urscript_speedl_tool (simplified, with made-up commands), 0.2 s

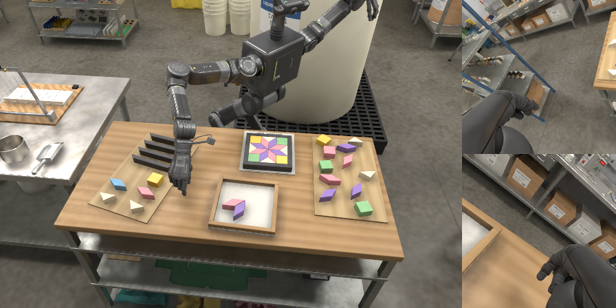R -176 1004 883, 0 100 0, -16 0 -99, 28, tips 15 17 124, 15 77 125, 7 43 74, -10 40 66, -21 39 60. L 585 649 1615, 0 100 0, -67 0 74, 96, tips 15 12 123, 21 -106 124, 4 -106 125, -13 -107 122, -28 -104 102. Base. Camera 1100, -1 69 73, 100 1 0

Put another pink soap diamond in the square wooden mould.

right: speedl(in_tool([-0.237, -0.009, 0.001, 0.00, 0.01, -0.05]), a=5)
right: rq_move(180)
right: set_thumb([0.000, 0.000, 0.000])
right: set_index([0.000, 0.000, 0.000])
right: set_middle([0.000, 0.000, 0.000])
right: set_ring([0.000, 0.000, 0.000])
right: set_little([0.000, 0.000, 0.000])
left: speedl(in_tool([0.000, 0.000, 0.000, 0.00, 0.00, 0.00]), a=5)
left: rq_move(0)
left: set_thumb([0.000, 0.000, 0.000])
left: set_index([0.000, 0.000, 0.000])
left: set_middle([0.000, 0.000, 0.000])
left: set_ring([0.000, 0.000, 0.000])
left: set_little([0.000, 0.000, 0.000])
set_base([0.000, 0.000, 0.00])
